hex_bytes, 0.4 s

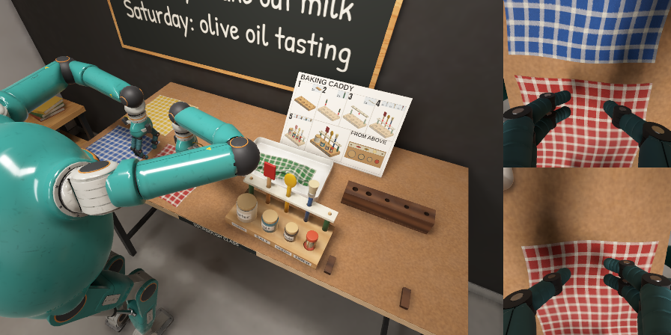R -220 760 748, -2 100 -1, -47 -1 -88, 42, tips 0 -30 146, 12 29 147, -12 29 146. L -397 762 845, -1 100 -1, 48 2 88, 42, tips 0 30 145, 12 -29 147, -12 -29 146. Base. Camera 828, 0 71 70, 100 0 0

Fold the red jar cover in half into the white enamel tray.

8248308007F27FE801AA58008008008008008008008008007DF7CC806800800800ABC800800800800800800800800800800800800
